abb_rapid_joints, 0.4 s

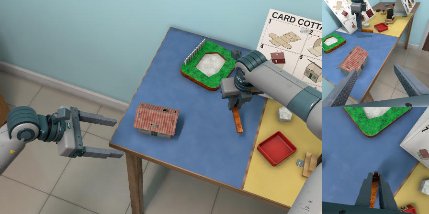R joints 103 43 -119 77 96 -65 -154, 751 -385 77, 19 -3 -98, 10 -99 5, 15. L joints 47 27 -35 115 -103 77 -16, 586 -3 163, 17 -80 -58, -98 -21 0, 94. Torso joints 625. Base. Camera 54 -89 1094, 56 -4 -82, -4 -100 3
T_ROB_R: MoveAbsJ [103.3,42.7,-118.7,76.9,96.5,-64.9,-153.6], vmax, fine, tool0;
T_ROB_R: g_MoveTo 15.1;
T_ROB_L: MoveAbsJ [46.9,27.3,-35.2,115.3,-102.8,76.8,-15.6], vmax, fine, tool0;
T_ROB_L: g_MoveTo 94.0;
Set_torso [625.2];
Set_base [0.0,0.0,0.0];

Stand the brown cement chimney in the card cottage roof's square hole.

T_ROB_R: MoveAbsJ [108.7,48.1,-120.5,98.4,70.7,-55.8,-123.6], vmax, fine, tool0;
T_ROB_R: g_MoveTo 10.2;
Set_base [0.0,-0.1,0.0];
